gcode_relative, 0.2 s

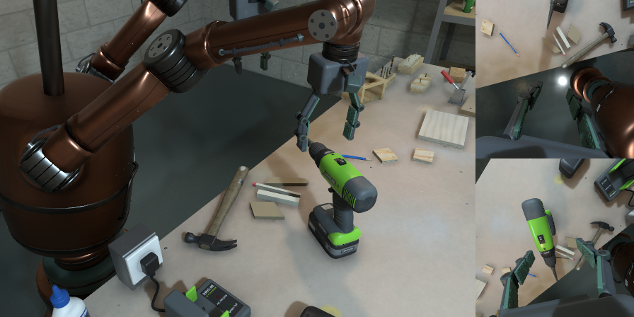R 725 -326 289, -1 5 -100, -97 -26 0, 100. L 607 -10 336, 1 -1 -100, -97 -26 -1, 60. Camera 484 -984 722, 6 81 -58, 100 -10 -2

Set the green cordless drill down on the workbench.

T1 G91 G1 X1.6 Y-0.3 Z-0.7
